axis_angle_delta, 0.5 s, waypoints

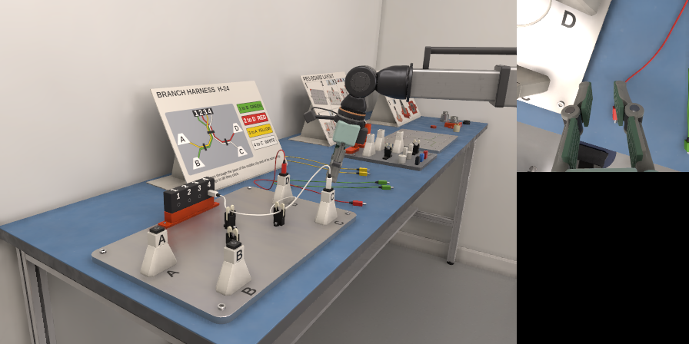R 796 209 85, 20 7 -98, 40 -91 2, 25. Base. Camera 391 1114 383, 54 -79 -29, -82 -57 2

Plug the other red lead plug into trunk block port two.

position: -3.6 -3.7 -1.8; rotation: -0.39 0.92 0.01 38.0
base: 0.0 0.0 0.0
